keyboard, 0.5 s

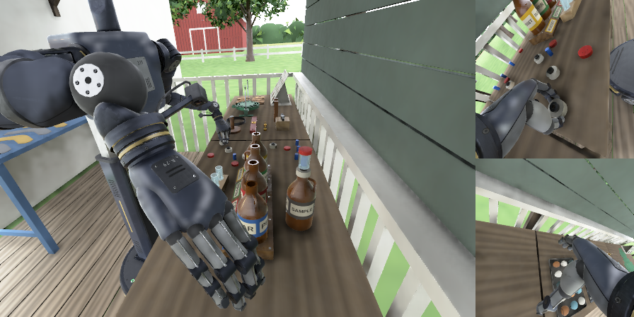R -51 235 192, 0 100 0, 76 0 -65, 96, tips 15 -26 115, 21 120 115, 4 120 116, -13 121 113, -28 116 93. L -129 566 1266, 0 100 0, -55 0 84, 35, tips 15 -23 124, 24 -72 125, 6 -72 125, -10 -40 61, -21 -40 55. Base. Camera 583, -3 48 88, 100 6 0

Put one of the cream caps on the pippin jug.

L> d10 r57 s30 e3 x15 thumb 0 -1 0 ring 0 -1 -2 little -1 -1 -2
